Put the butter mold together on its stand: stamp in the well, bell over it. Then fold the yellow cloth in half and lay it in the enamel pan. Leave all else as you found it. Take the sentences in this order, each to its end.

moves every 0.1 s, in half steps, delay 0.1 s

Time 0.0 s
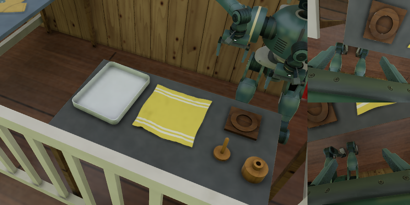C549 R592709505500600500408500539110e567654575 L640717457500600500408500539110e712680445

hold
B500499500
B502496500
B504492500
B505488500
B507485500
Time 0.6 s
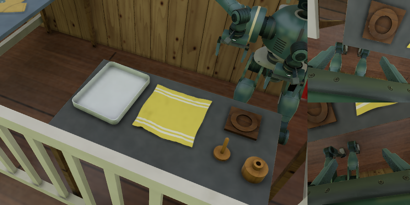C549 R590709505500600500408500539110e564654575 L638717457500600500408500539110e709680445

B508481500
B510477500
B512474500
B513471500
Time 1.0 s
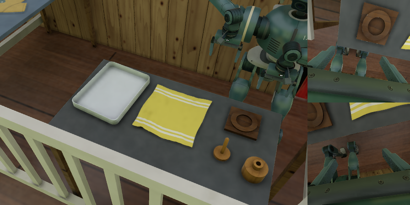C549 R582709505500600500408500539110e557654575 L630717457500600500408500539110e702680444

B514469500
B515467500
B516465499
B516462499
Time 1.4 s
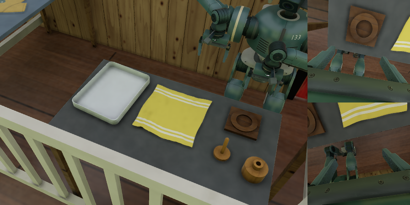C549 R568709504500600500408500539110e543654575 L616716456500600499408500539110e688680444

B517461500
B518460500
B518460500
B518460500
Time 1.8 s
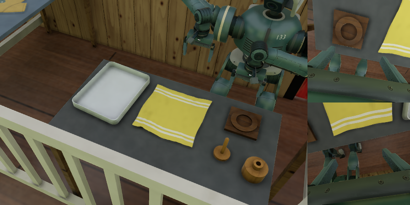C549 R550709504500600500408500539110e525654575 L598716456500600499408500539110e670680444

B518460500
B518461500
B517462500
B516463500
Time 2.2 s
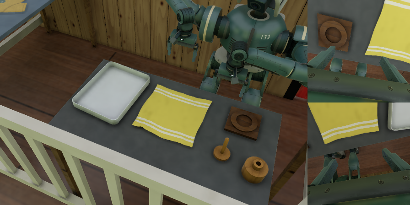C549 R532709504500600500408500539110e507654574 L580717456500600499408500539110e652680443

B515465500
B515467500
B514469500
B512472499
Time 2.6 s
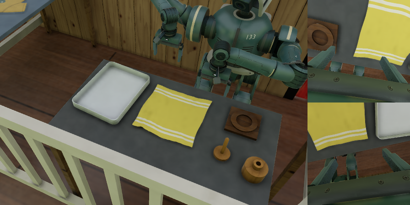C549 R516709504500600500408500539110e491654574 L564716456500600499408500539110e636680443

B511476499
B510479500
B508482500
B506485500
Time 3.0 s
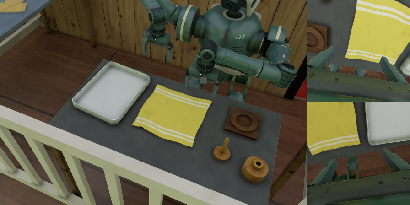C549 R504709504500600500408500540110e479654574 L552716455500600499408500539110e624680443

B504490500
B503494500
hold
hold
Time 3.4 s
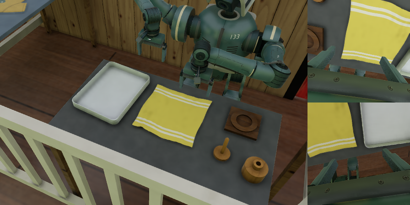C549 R499709504500600500408500540110e474654574 L547717455500600499408500539110e619680443

hold
hold
hold
L509504486500500500460e513490499
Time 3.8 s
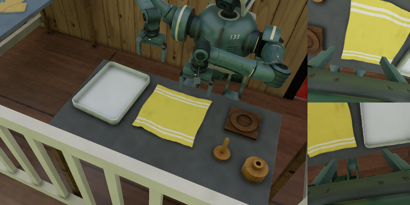C549 R499709503500600500408500540110e474654574 L547716455500600499408500539110e619680443

L521508468500500500460e529486496
L534512448500500500460e543496491
L543516433500500500460e548512486
L550520421500500500460e554518485
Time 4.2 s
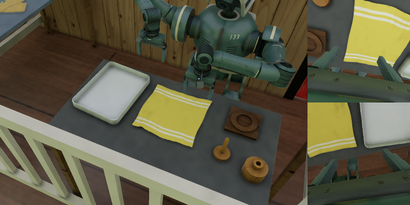C549 R499709504500600500408500540110e474654574 L551718449500600499408500539092e624678442

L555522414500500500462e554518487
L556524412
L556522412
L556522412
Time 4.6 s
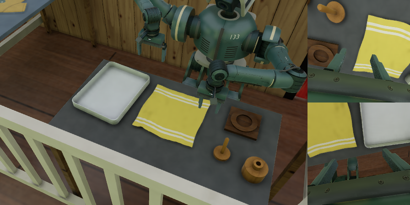C549 R499709503500600500408500540110e474654574 L562722432500600500408500539056e635682439

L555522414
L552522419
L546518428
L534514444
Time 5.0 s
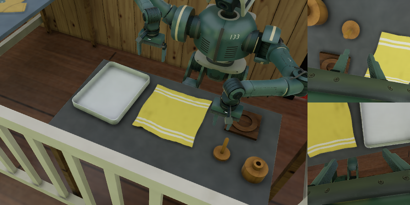C549 R499709503500600500408500540110e474654574 L573727414500600500408500539045e643686438

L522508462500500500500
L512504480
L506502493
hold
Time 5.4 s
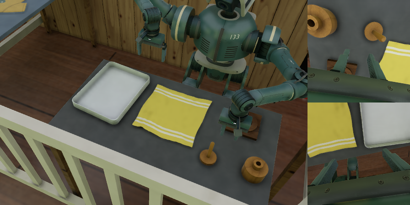C549 R499709503500600500408500540110e474654574 L579729405500600500408500539045e645688438

hold
L496500499
L485500495
L470500489
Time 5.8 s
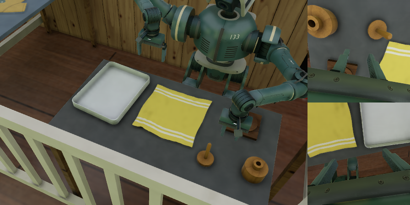C549 R499709503500600500408500540110e474654574 L578729405500600500408500539045e644688438

L448502483
L435506478500500498500
L433514478
L443522480
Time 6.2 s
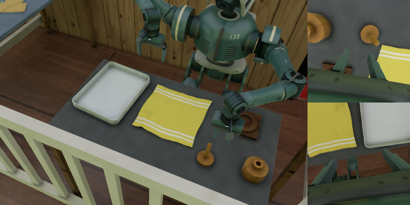C549 R499709503500600500408500540110e474654574 L569729402500600500408500539045e633687438

L466538487
L487550495
L498548500
L500536500500500502460
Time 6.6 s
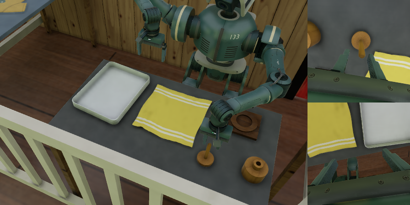C549 R499709504500600500408500540110e474654574 L561737399501600501408501539045e623691440

L500522500500500500460
L500510500500500500460
L500502500498500500464
hold
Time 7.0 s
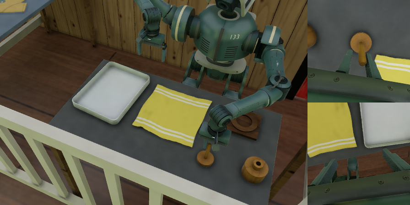C549 R499709503500600500408500540110e474654574 L561742399501600501408500539027e624693439

L500500500500500500500
hold
hold
hold
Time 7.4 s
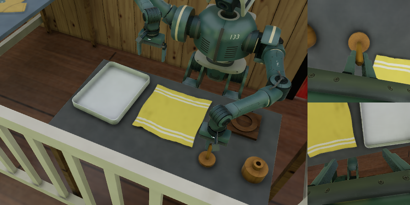C549 R499709503500600500408500540110e474654574 L561742399501600500408500539016e624693439

L502480502
L507462506
L526454524
L548460545
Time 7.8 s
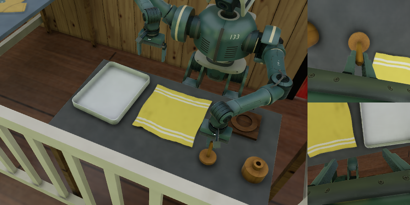C549 R499709504500600500408500540110e474654574 L563736401501600500408501539016e627691439

L566474563
L578490574e609490499
L581500579e605498504
L583500579e600502511
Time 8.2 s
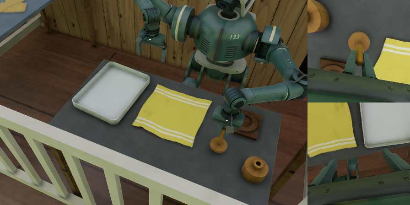C549 R499709503500600500408500540110e474654574 L576733413500600499408501539016e643689438

L581500579e594502518
L581500579
L581500579
L581500579
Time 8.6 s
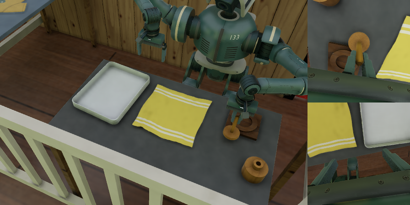C549 R499709504500600500408500540110e474655574 L593733430500600499408501539016e664689441

L576500574
L570500566
L554500552
L537500537
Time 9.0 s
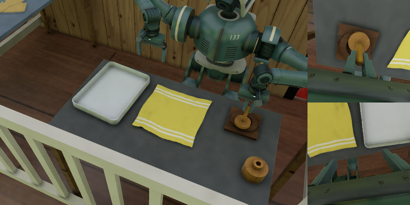C549 R499709504500600500408500540110e474654574 L608733444500600499408501539016e680691449

L519500518
hold
hold
hold
L499508506
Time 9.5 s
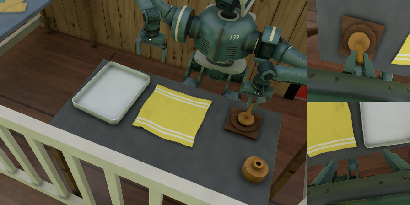C549 R499709503500600500408500540110e474654574 L611733447501600500408501539016e685692452

L496516509
L498518508
L500518502
L500518500
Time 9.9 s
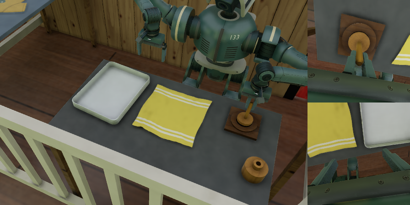C549 R499709503500600500408500540110e474654574 L611736449501600500408501539016e685692451

L500518500
L500510500
hold
hold
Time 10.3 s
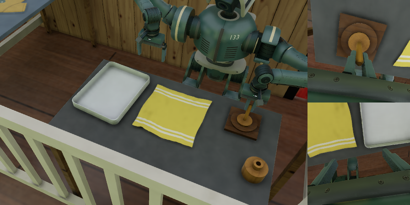C549 R499709504500600500408500540110e474654574 L611739449500600500408501539016e685694451

L500502500502500500516
hold
L500502500500500500500
hold
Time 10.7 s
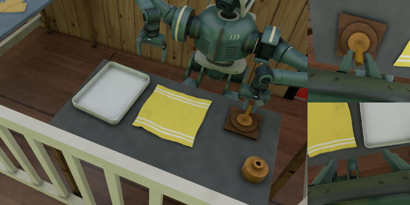C549 R499709503500600500408500540110e474654574 L611739449500600500408500539032e685694451

L498490498500500500531
L499476494e500486500
L498472473500498500500e494480499
L498482444500494500500e491488496
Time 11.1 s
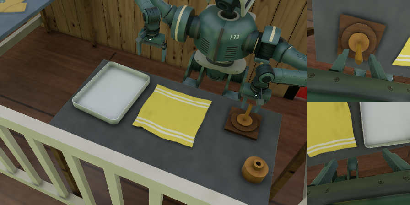C549 R499709503500600500408500540110e474654574 L611736448500600500408500539054e685693451

L495496419500490500500
L494506403500488500500
L493510396498488500500
L493512396498488500500
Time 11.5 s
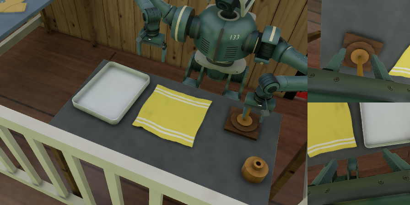C549 R499709504500600500408500540110e474654574 L610735430500600501405500532063e682692450

L493512396498488500500
L493512396500488500500
L493512396500488500500
L494512394498488500500
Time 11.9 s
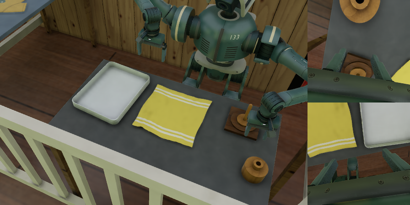C549 R499709503500600500408500540110e474654574 L608737409500600501403500524063e674693445

L493510398498490502500
L493510409498490502500
L494508425498492500500
L496506444498494500500
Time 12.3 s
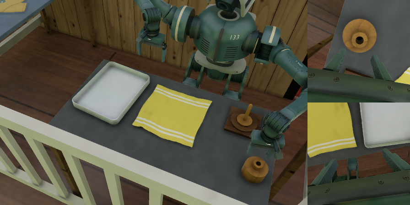C549 R499709503500600500408500540110e474654574 L607739389500600501401499516063e663694441

L497504465498496500500
hold
hold
L500500500
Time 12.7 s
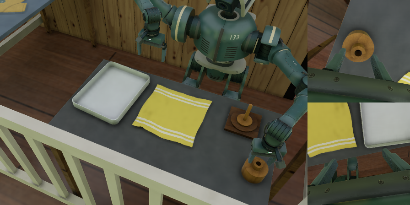C549 R499709503500600500408500540110e474654574 L607740383500600501401500514063e656694439

hold
L500508500
L502524500498500500500e508500502
L502536498e508508502
L502536498
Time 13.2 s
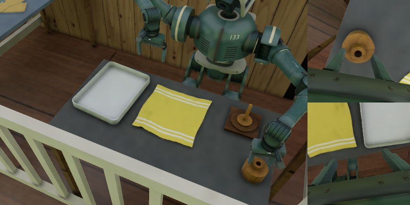C549 R499709503500600500408500540110e474654574 L607742383500600500401500514063e656694439

L500530500500500500460
L500516500500500500460
L500504500500500500460
L500500500500500500460
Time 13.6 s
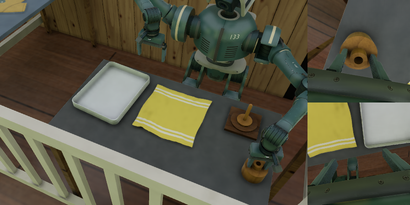C549 R499709503500600500408500540110e474654574 L607748383500600500401500514050e657697439

L500500500500500500460
hold
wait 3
L500480500
L500458502
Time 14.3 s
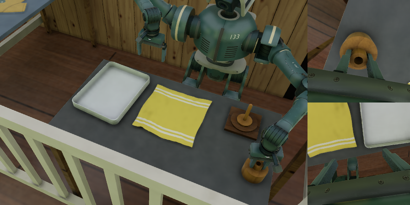C549 R499709503500600500408500540110e474654574 L607748383500600500401500514037e657697439

L500428510
L501410523
L501402543
L503408564
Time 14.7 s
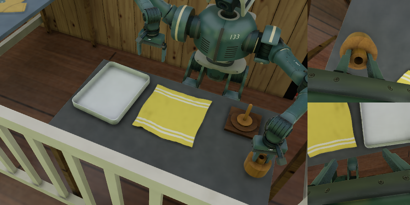C549 R499709503500600500408500540110e474654574 L607735385500600500401500514037e658691440

L504426585
L506442597
L506456608e552482523
L505462611e549472527
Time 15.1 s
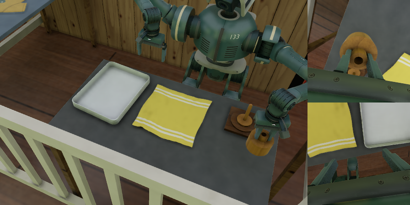C549 R499709503500600500408500540110e474654574 L608719401500600499401500514037e667686443

L506466614e545472528
L507466612e538478524
L507466612e530484521
L505468610e523486517
